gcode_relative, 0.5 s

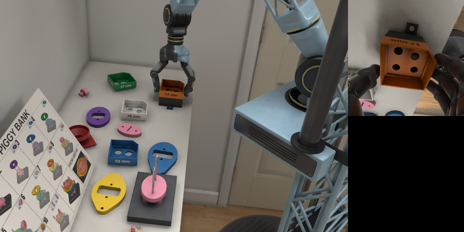R 559 125 65, -14 12 -98, -64 -77 0, 92, tips 0 -59 175, 30 60 178, 0 56 178, -30 52 178. Camera -437 1072 866, 59 -58 -56, -66 -75 7

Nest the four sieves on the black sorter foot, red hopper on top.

G91 G1 X0.0 Y0.3 Z13.8 A0.0 B0.0 C0.0 S108.6
M100 (thumb) 0.0 -8.0 0.1
M100 (index) 0.0 6.1 0.1
M100 (middle) 0.0 8.1 0.0
M100 (ring) 0.0 12.2 0.0
